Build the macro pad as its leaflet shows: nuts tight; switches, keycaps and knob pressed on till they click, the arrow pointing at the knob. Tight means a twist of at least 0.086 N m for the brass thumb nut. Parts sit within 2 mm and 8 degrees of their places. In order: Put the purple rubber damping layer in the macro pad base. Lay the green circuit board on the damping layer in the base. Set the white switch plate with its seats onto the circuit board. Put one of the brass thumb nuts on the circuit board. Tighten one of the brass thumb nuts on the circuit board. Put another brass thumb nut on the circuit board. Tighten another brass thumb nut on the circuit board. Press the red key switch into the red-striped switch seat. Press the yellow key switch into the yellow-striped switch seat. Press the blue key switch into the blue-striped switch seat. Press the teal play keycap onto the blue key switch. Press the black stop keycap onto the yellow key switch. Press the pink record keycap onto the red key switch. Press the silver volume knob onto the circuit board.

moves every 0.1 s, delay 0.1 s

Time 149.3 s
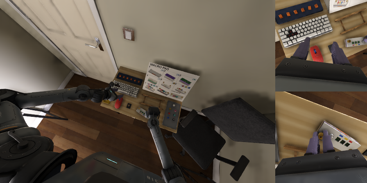C569 R528721275500600500400500495015e544654188 L464680316546581537563500423060e363593274

R499501500500558501500
R499501500500557501500
R500501500499557500500
R500500501499557500500
R500500501500556500500e484497508
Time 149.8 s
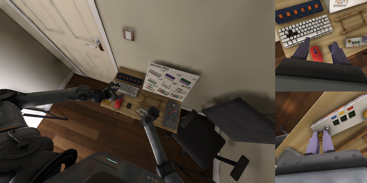C569 R528721275500600500441500580015e537653194 L464680316545581537563500423060e363593274

R500500500500557500500e490498503
R500500500500557499500e496500501
R500501500500553499500e501501500
R500501500500533500500
R501500500500511500500
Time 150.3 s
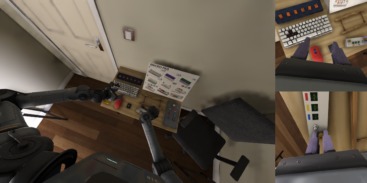C569 R528721275500600500551500586015e532652196 L464680316546581537563500423060e363593274

R500500500
hold
R500500500500500500510
R500500500500500500507
hold
hold
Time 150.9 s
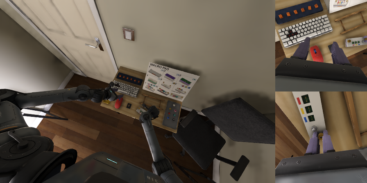C569 R528721275500600500559500581015e532652196 L464680316546581537563500423060e363593274

R500498500
R500486501502495500500e526503497
R502474501504488499506e545505493
R512477500507472496500e538503483
R517485501510457494500
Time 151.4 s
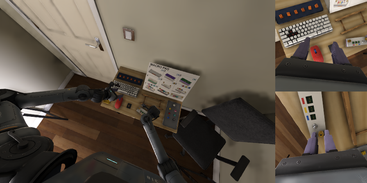C569 R528715275501600503552497585022e542653195 L464680316546581537563500423060e363593274

R518492501510451492500
R519496502510451489500
R519497503510451487500
R518498502510452485500
R517499502508454483500
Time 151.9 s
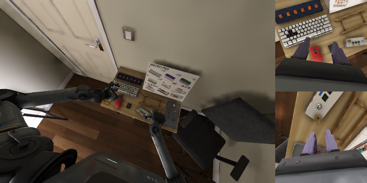C569 R538710276506597524464479591028e549653177 L464680316546581537563500423060e363593274

R516499502507454481500
R516499503506454479500
R515500501504455478500
R515499503503457476500
R515500503502457475500
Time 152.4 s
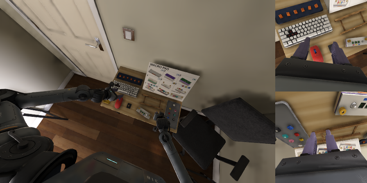C569 R547710277511589543403500525028e569649168 L464680316546581537563500423060e363593274

R515500502500458474500
R515500501499459473500
R515500502498459472500
R515501502497459471500
R515501502495460470500
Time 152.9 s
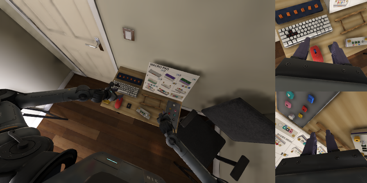C569 R555709278516582554428547449028e595638177 L464680316546581537563500423060e363593274

R515501502494461470500
R516500502493461470500e522479522
R517501502492461469500
R518501503491461469500
R517502502490461469500
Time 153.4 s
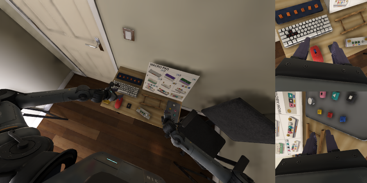C569 R564710279520579558516556418028e609627189 L464680316546581537563500423060e363593274

R520504502489461469500
R520506503489462470500
R516511503491468475500
R511515501493477482500
R505511500495487490500
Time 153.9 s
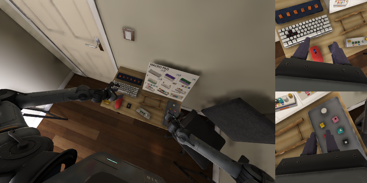C569 R575713280523578558586510451028e615618198 L464680316546581537563500423060e363593274

R502504500
R500501500500499500500
R500500500500500500500
hold
hold
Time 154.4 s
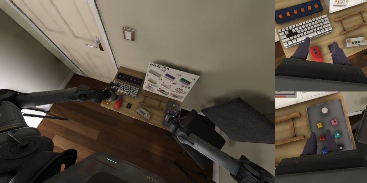C569 R576716280524579557592500461028e615618200 L464680316546581537563500423060e363593274

R500507503500498500500
R500514506500495500500
R500514505
R501512501
R500509499
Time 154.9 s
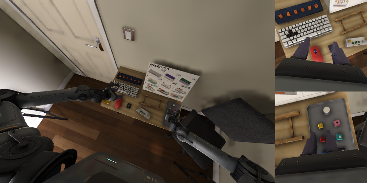C569 R576721282521579558594500465028e613619201 L464680316545581537563500423060e363593274

R499506500
hold
hold
R501500499500500500472
hold
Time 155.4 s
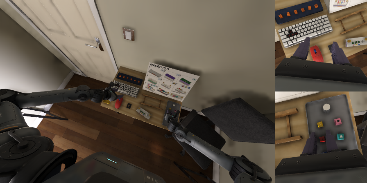C569 R576724282521579558594500465028e612621202 L464680316546581537563500423060e363593274

R500500500
hold
hold
hold
hold
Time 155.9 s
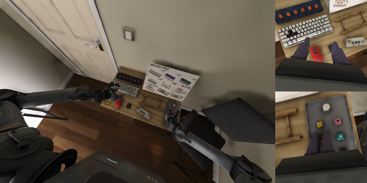C569 R576724282521579558594500465015e612621202 L464680316546581537563500423060e363593274

hold
R499482500500498500500
R494466500500495500500
R476468500500486500500
R453478500500477500500
R441488500500470500500
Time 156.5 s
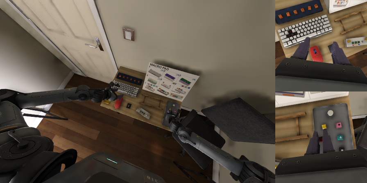C569 R572713282515579560597500476014e616615200 L465680316546581537563500423060e363593274

R440495500500466500500e497497519
R441498500500464501500
R442499500500464501500
R441500500500464501500
R440501499500465500500
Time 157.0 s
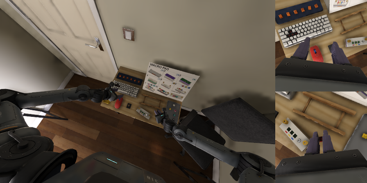C569 R539709283477578558593500538014e614614210 L464680316545581537563500423060e363593274

R441502500500468500500
R444503500499473500500
R460508499499482500500
R477512499500491500500
R490509499500496500500
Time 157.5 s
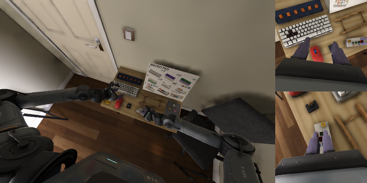C569 R509711283450579537560500580014e603617228 L464680316545581538563500423060e363593274

R496504500e496500505
hold
hold
hold
hold
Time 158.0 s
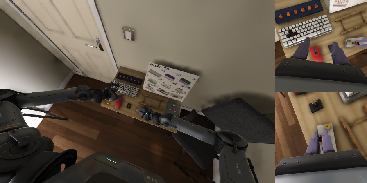C569 R507714283449579535557500582014e600618230 L464680316546581537563500423060e363593274

R499502506
R498505511
R498506509
R499507503
R500506501
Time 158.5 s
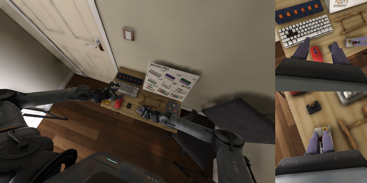C569 R506716286449579535557500582014e598619232 L464680316545581537563500423060e363593274

R500504500
R501504500
R501504499
R500503500
R500503500
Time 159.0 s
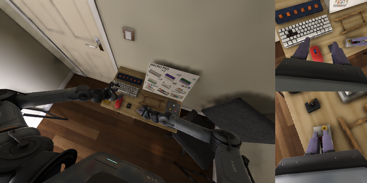C569 R506718286449579535557500582014e597620232 L464680316546581537563500423060e363593274

hold
hold
R500503500
R500505500
R500507500
R500508500
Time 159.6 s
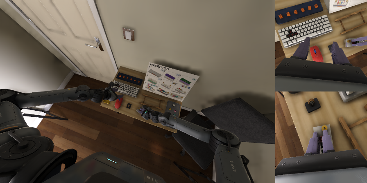C569 R506719286449578535557500582014e596620232 L464680316546581537563500423060e363593274

hold
hold
R500504500
R500500500
R500499500
hold
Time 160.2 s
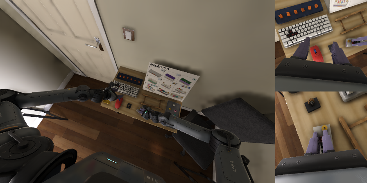C569 R506719286449578535557500582014e596620232 L464680316545581537563500423060e363593274

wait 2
R500503500
R500507500
R500509500
R500511500
R500511500
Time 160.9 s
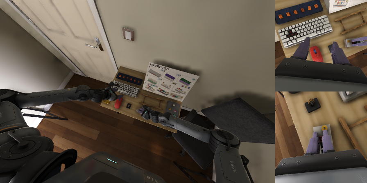C569 R506719286448578535557500582015e596620231 L464680316546581537563500423060e363593274

hold
R500505500
R500500500
R500499500
hold
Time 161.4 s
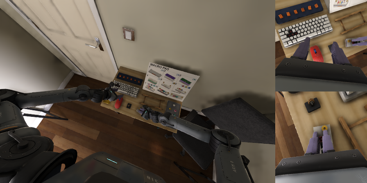C569 R506719286449578535557500582014e596620232 L464680316546581537563500423060e363593274

hold
R500500500500500500510
R500500500500500500506
hold
hold
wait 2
